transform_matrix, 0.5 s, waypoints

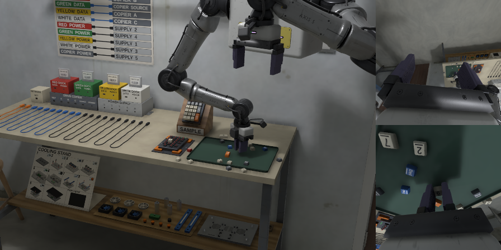R -13 -127 35, 0 1 -100, 34 94 1, 18. L 523 226 538, 0 0 -100, 0 -100 0, 94. Base. Camera 1516 783 800, -74 -58 -35, -62 79 1
right matrix: -0.940 0.342 0.000 -0.013 0.342 0.940 0.006 -0.127 0.002 0.006 -1.000 0.035; gripper: 0.018
left matrix: 1.000 0.000 0.000 0.523 0.000 -1.000 0.000 0.226 0.000 0.000 -1.000 0.538; gripper: 0.094
base: 0.000 0.000 0.000

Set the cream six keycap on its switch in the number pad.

right matrix: -0.993 0.120 -0.002 0.026 0.121 0.993 -0.003 -0.220 0.002 -0.004 -1.000 0.064; gripper: 0.014
left matrix: 1.000 0.000 0.000 0.523 0.000 -1.000 0.000 0.225 0.000 0.000 -1.000 0.538
